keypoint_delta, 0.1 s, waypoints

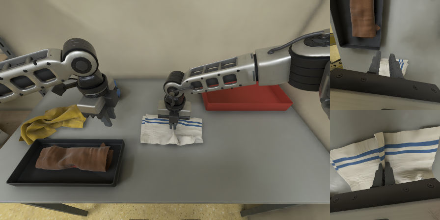R 32 466 325, 0 100 0, 100 0 -8, 3. L -176 356 274, 0 100 0, 14 0 99, 21. Base. Head 0 49. Camera 487, 0 75 66, 100 0 0

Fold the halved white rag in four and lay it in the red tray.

R500480500496501501504501500 L500500500 B500500500 E500501
